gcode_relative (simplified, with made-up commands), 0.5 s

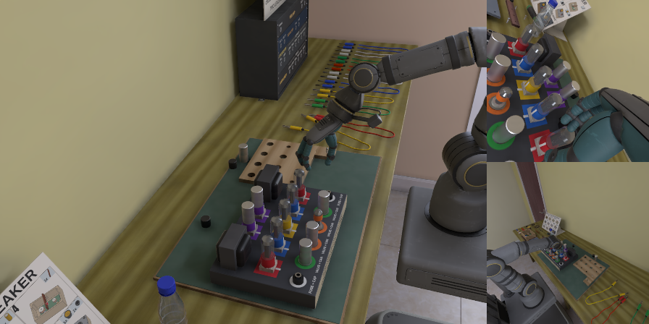R 382 88 162, 0 0 -100, 82 57 0, 36, tips 13 16 105, 17 65 106, 4 64 106. Base. Camera 194 988 781, 32 -77 -55, -94 -35 -5

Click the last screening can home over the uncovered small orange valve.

G91 G1 X99.8 Y-68.0 Z-6.4 A0.0 B0.0 C0.0 S33.8
